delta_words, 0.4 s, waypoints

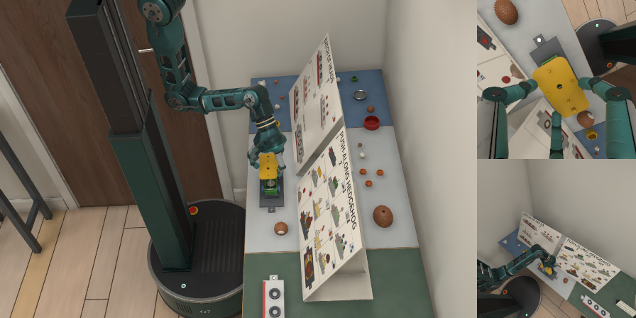R -55 1308 1167, -1 100 -1, -47 0 88, 73, tips 0 -43 152, 42 24 152, -37 21 152. Base. Camera 1417, -9 73 67, 99 12 0

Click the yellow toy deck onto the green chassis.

R right 3 down 16 close 15t500504499i488493498m507496499 B500500500
